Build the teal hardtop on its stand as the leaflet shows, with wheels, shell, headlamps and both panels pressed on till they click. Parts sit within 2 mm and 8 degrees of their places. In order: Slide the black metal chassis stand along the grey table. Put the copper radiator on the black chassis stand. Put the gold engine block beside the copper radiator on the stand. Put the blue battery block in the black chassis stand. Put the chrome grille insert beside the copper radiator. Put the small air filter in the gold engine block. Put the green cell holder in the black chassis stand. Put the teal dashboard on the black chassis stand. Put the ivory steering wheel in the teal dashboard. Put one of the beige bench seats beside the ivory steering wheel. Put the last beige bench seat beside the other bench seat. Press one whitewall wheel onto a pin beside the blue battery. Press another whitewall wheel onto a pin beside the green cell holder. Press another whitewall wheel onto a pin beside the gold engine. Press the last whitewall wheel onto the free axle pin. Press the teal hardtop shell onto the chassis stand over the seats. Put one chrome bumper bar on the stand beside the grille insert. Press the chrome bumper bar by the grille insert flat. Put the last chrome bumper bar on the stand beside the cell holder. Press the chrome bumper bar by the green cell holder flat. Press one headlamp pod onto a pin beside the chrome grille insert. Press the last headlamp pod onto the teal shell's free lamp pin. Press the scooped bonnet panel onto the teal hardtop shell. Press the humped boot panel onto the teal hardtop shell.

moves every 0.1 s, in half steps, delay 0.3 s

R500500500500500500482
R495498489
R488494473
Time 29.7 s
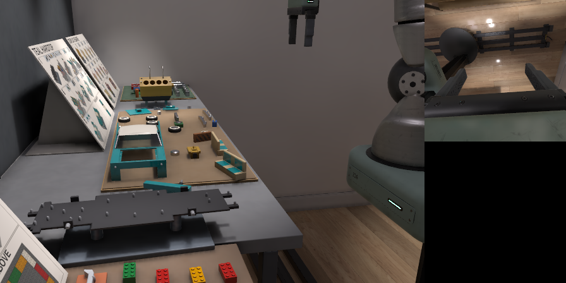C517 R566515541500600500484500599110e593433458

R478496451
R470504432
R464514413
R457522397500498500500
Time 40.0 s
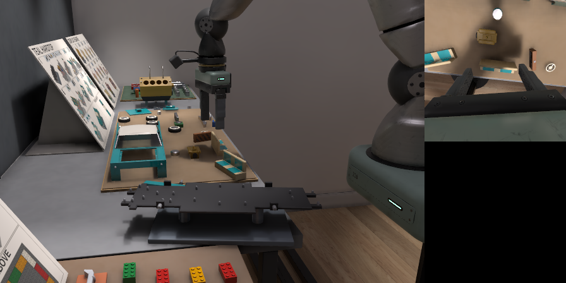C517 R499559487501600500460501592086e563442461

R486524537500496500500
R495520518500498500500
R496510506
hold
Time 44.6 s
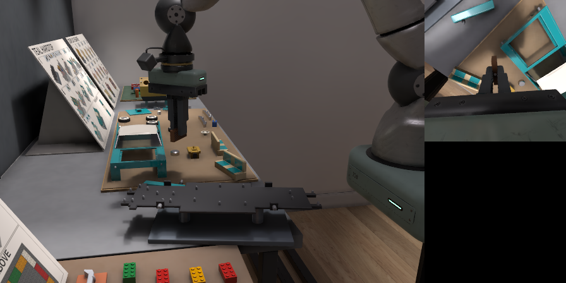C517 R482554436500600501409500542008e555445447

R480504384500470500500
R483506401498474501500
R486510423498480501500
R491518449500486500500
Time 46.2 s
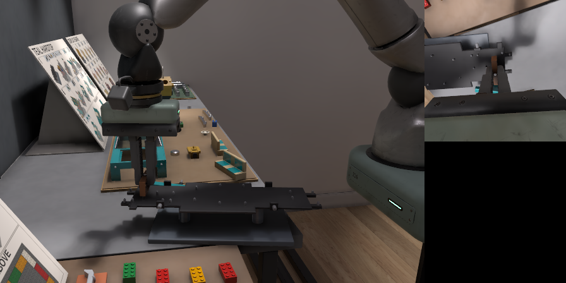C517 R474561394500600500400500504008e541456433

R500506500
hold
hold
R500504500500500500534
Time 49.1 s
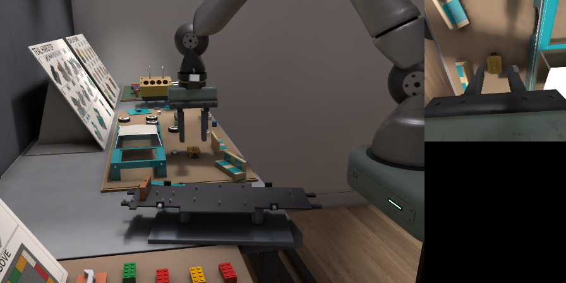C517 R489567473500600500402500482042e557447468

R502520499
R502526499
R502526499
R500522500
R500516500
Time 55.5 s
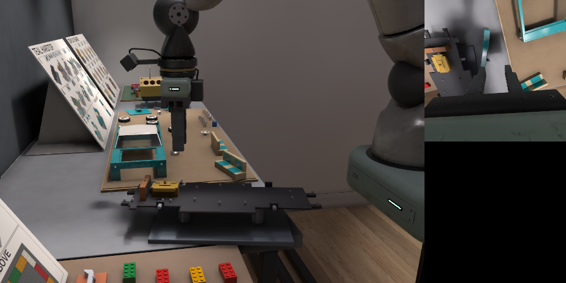C517 R486554429500600500504500600035e559442439

R516504620
R518504621
R516504622
R516504622
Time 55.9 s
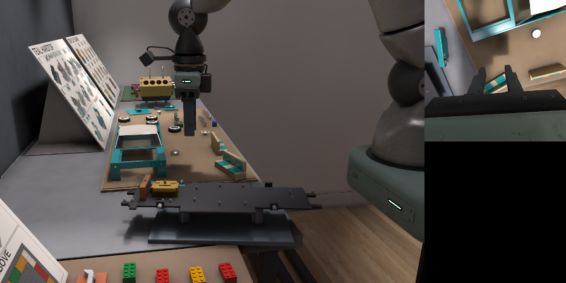C517 R490555456500600500504500600035e561441447

R516502622
R517502619500502500500
R516504620
R516504622
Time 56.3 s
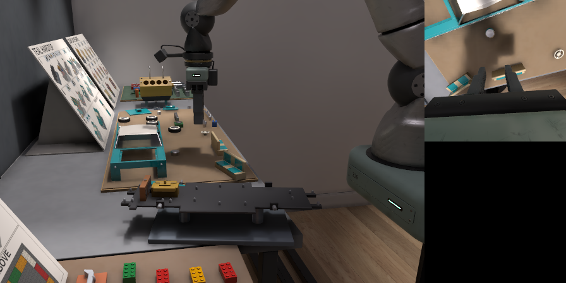C517 R494556483500600500504500600035e561442457

R516504622
R516504622
R517508617
R518514615
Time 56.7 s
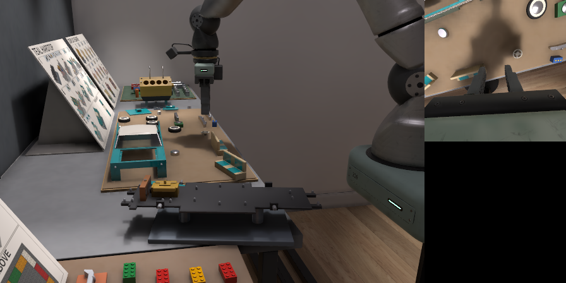C517 R498556510500600500505500600035e559446468

R514520601
R510526577
R505530552
R505534531
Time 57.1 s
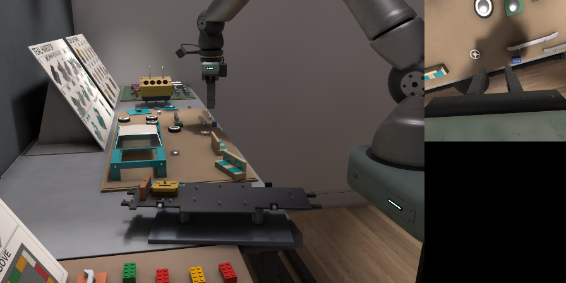C517 R502559535500600500505500600035e557453481

R502528514
R500512504
hold
hold
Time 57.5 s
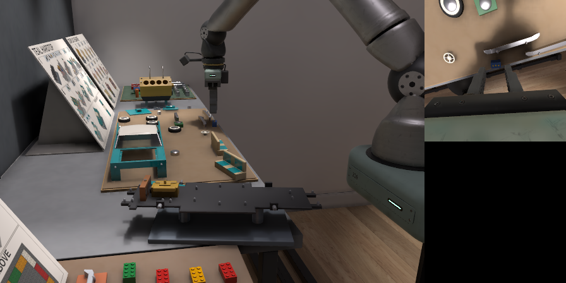C517 R503566543500600500505500600035e554458487

R501514497
R503528497
R503530497
R502522499
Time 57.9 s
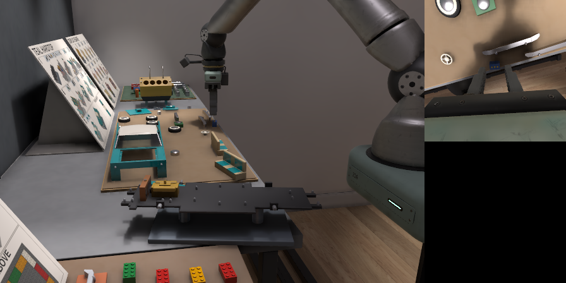C517 R503567543500600500505500600035e554459487

R500516500
R500512500
R500506500
hold
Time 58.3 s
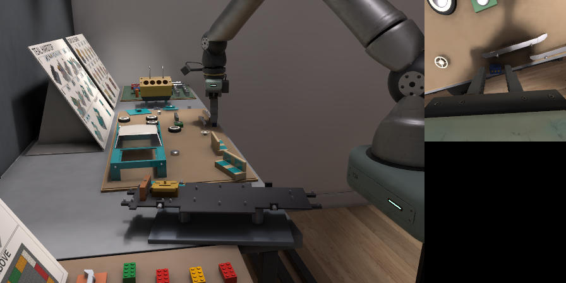C517 R503573542500600500505500600035e553461488

hold
R500500500500500500465
hold
hold
hold
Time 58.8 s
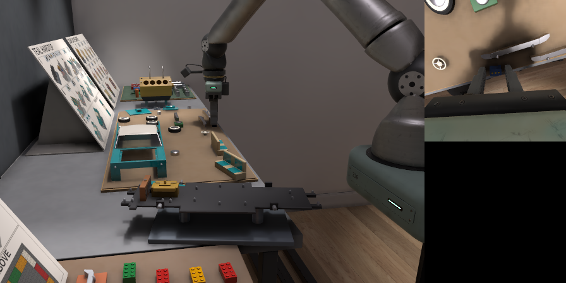C517 R503574542500600500505500600035e553461489

R500496500
R499480498
R499460492500498500500
R495452465500488500500
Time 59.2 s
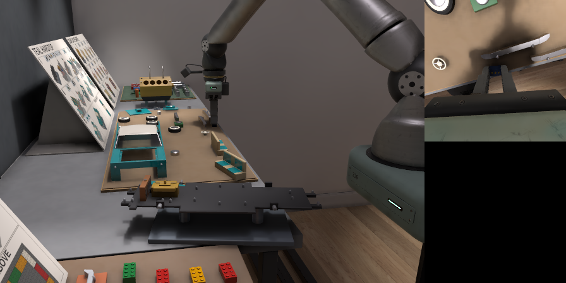C517 R503573542500600500505500600021e553461489

R492454436500478500500
R488464407500470500500
R485474386499466498500
R484482374499464498500
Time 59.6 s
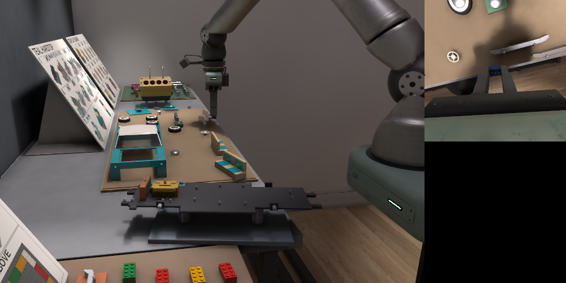C517 R502563532500600500494500600021e556454482

R486488373500464500500
R484490374500464500500
R484490374499464498500
R484492374499464498500
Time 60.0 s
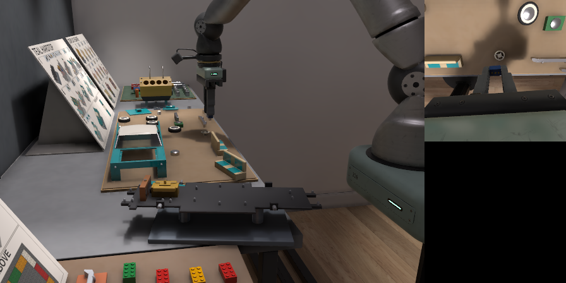C517 R499559508500600501470499595021e560446470

R484492374498464501500
R484492374498464501500
R484490374500464500500
R484490374500464500500
